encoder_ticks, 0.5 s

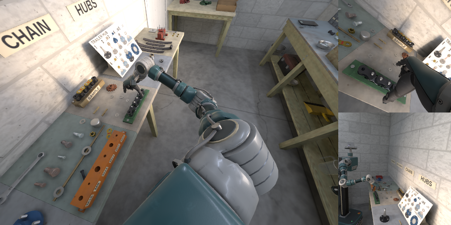R joints 36 40 -24 90 58 -72 -11, 608 -220 118, -1 4 -100, 86 51 1, 71, tips 15 -12 123, 15 105 124, 7 43 74, -10 40 66, -21 39 59. Torso joints 779. Base. Camera 105 -53 638, 40 -37 -84, -68 -73 0
2455,2501,1775,3067,2710,1227,1921,71,15,-12,123,15,105,124,7,43,74,-10,40,66,-21,39,59,779,0,0,2048

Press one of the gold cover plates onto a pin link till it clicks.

2385,2513,1790,3215,2626,1313,1966,40,15,9,116,15,82,113,7,43,74,-10,40,66,-21,39,60,779,0,0,2048
